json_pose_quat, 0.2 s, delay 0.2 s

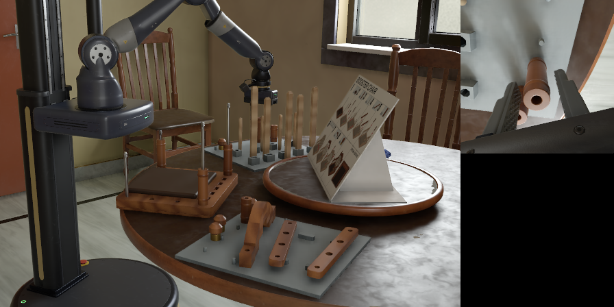R 463 383 78, 0 0 -100, -100 10 0, 41. Base. Camera 1184 -1518 535, -39 88 -27, 91 40 1
{"arm": {"position": [0.463, 0.383, 0.078], "rotation": [0.000, -0.672, 0.741, -0.001], "gripper": 0.041}, "base": [0.000, 0.000, 0.000]}

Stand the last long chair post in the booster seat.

{"arm": {"gripper": 0.003}}
